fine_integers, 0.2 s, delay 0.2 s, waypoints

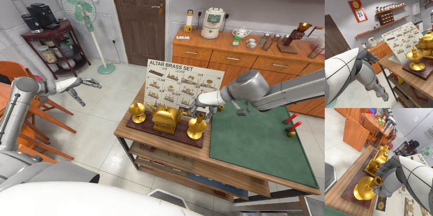R 503 -40 179, 1 0 -100, 5 100 0, 31, tips 15 27 134, 25 74 135, 7 74 136, -11 43 71. L 466 523 177, 25 -38 -89, -88 30 -38, 104, tips 9 10 133, 25 -112 135, 6 -113 135, -11 -113 131. Base. Camera 127 24 653, 60 19 -78, 30 -95 0
50266,-3962,17884,755,31310,-59,3116,1464,2679,13425,2547,7418,13540,720,7413,13556,-1093,4338,7064,46636,52336,17742,17040,-25307,7342,10370,875,1002,13306,2487,-11243,13486,648,-11262,13530,-1133,-11317,13131,0,0,0

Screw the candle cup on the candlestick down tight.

50228,-3909,17992,-6868,30677,49,3096,1456,2727,13417,2548,7422,13538,721,7418,13552,-1091,4335,7045,46641,52341,17747,16944,-25332,7161,10370,875,1002,13306,2487,-11243,13486,648,-11262,13530,-1133,-11317,13131,-1,-1,-1
